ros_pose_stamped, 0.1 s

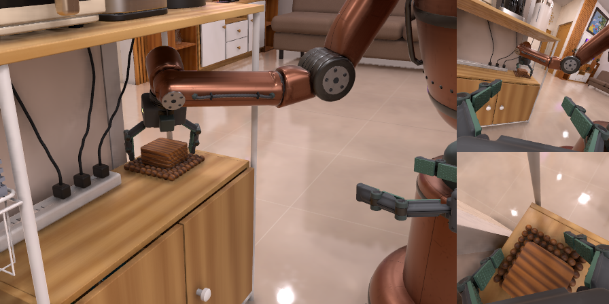R 663 -430 11, 1 -44 -90, -100 -1 0, 138. L 381 99 147, 37 -92 -7, -93 -38 3, 138. Camera 805 682 461, -25 -89 -37, -96 27 0
right_pose: {position: {x: 0.6632, y: -0.4298, z: 0.0110}, orientation: {x: 0.694, y: -0.685, z: 0.160, w: 0.156}}
right_gripper: {position: 0.1380}
left_pose: {position: {x: 0.3812, y: 0.0992, z: 0.1474}, orientation: {x: 0.612, y: -0.401, z: 0.560, w: 0.388}}
left_gripper: {position: 0.1380}

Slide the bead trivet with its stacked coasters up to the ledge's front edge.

right_pose: {position: {x: 0.6561, y: -0.4111, z: 0.0107}, orientation: {x: 0.694, y: -0.686, z: 0.159, w: 0.153}}
left_pose: {position: {x: 0.3812, y: 0.0991, z: 0.1475}, orientation: {x: 0.612, y: -0.401, z: 0.560, w: 0.388}}
